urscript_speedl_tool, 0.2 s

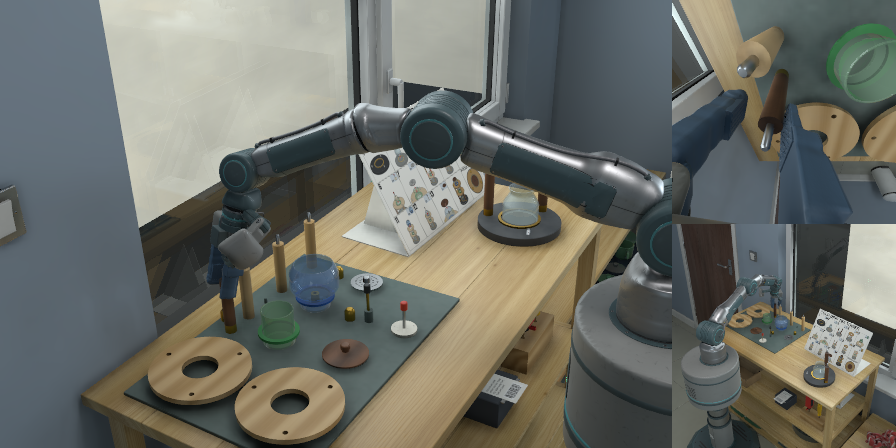R -248 837 1343, -22 96 -14, 54 1 -84, 42. Base. Camera 946, -2 46 89, 100 4 0

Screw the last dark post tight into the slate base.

speedl(in_tool([0.005, -0.005, 0.007, 0.00, 0.00, 0.00]), a=5)
rq_move(136)
set_base([0.000, 0.000, 0.00])
